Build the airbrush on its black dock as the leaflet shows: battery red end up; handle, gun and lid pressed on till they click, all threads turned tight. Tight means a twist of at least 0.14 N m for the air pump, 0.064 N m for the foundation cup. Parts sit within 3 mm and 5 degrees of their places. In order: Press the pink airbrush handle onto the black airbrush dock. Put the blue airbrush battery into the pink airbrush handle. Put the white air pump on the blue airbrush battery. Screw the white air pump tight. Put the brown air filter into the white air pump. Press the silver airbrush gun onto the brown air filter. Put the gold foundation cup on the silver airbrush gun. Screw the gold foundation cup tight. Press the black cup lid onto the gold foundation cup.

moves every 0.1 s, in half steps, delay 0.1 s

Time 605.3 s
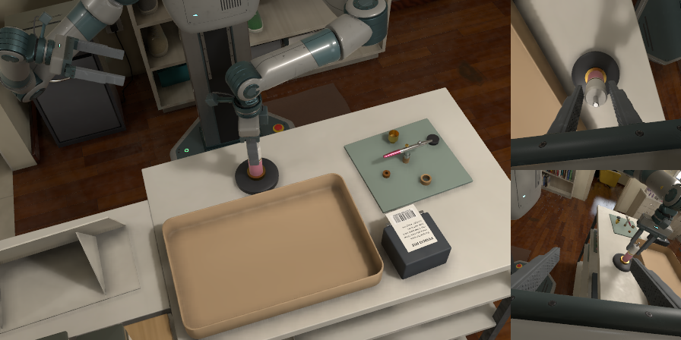C553 R395759537590544509520478405128e306798572 L477802493500600500489500599046e549733538

L501498503498362499500
L501498503498362499500
L501498503499362502500
L501498503499362502500
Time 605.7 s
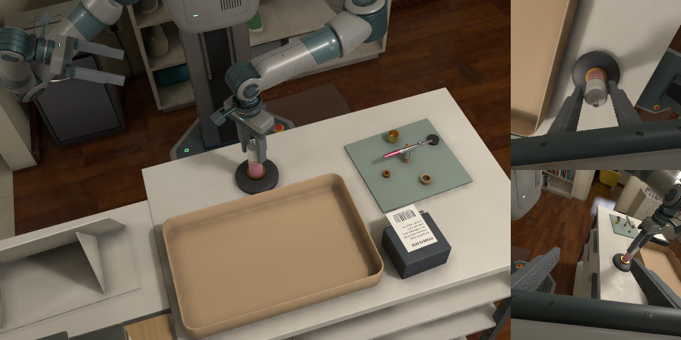C553 R395759537590544509520478405128e306798572 L477802493501600500422501563046e549730538

L501498503500362500500
L501498503500362500500
L501498503500362500500
L501498503500362500500
